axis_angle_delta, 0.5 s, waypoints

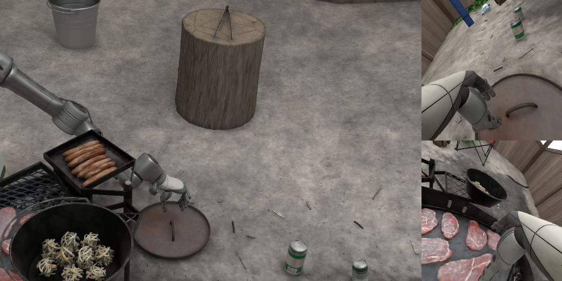R 556 -160 555, 0 0 -100, 100 0 0, 104, tips 9 -10 133, 25 112 135, 7 113 135, -11 113 131. L 656 601 103, -1 0 -100, -51 -86 0, 45, tips 14 -20 134, 25 -82 135, 6 -82 135, -11 -82 131. Camera 1663 -603 1572, -47 65 -59, 76 64 9

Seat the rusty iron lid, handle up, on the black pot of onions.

right position: 0.0 0.0 -0.1; rotation: 0.65 -0.76 -0.03 0.1
left position: 1.2 -1.8 -4.9; gripper: 3.3; thumb: 0.1 -0.5 0.0; index: 0.0 0.4 0.0; middle: 0.0 0.4 0.0; ring: 0.0 0.5 0.0
